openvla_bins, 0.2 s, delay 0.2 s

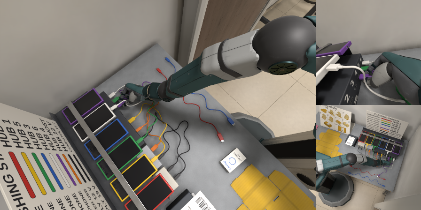R -157 -11 727, -64 62 45, -47 -78 41, 2, tips 9 35 124, 16 59 127, 7 45 62. Base. Camera 719, -5 -31 -95

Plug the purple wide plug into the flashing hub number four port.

128 128 128 128 128 128 22 128 121 130 127 136 129 128 128 131 128 128 128
